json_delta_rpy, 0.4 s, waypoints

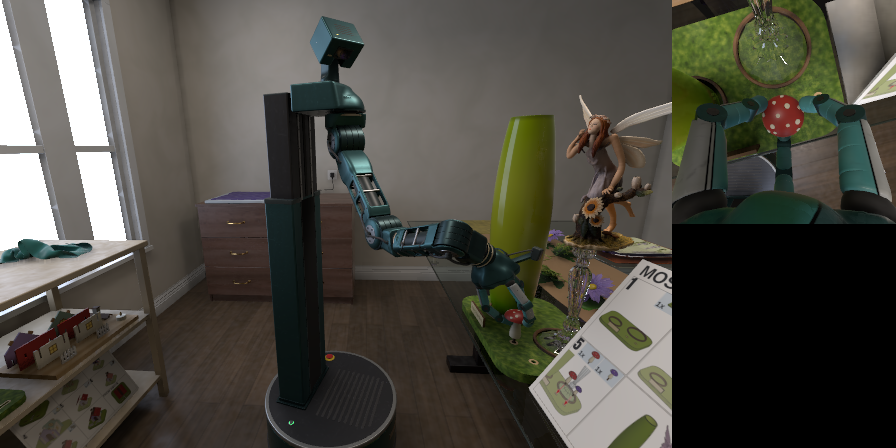R 568 -294 86, 48 0 -88, -45 -86 -24, 35, tips 0 -31 152, 25 15 152, -16 9 152. Base. Camera 415 -1021 458, -34 91 -24, 94 34 -2

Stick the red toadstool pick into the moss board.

{"arm": {"position": {"x": 0.1, "y": 0.0, "z": -11.5}, "grip": 0.14, "thumb": {"thumb_x": 0.0, "thumb_y": 9.2, "thumb_z": -3.0}, "index": {"index_x": -10.2, "index_y": -8.1, "index_z": -4.2}, "middle": {"middle_x": 9.1, "middle_y": -7.1, "middle_z": -5.0}}}
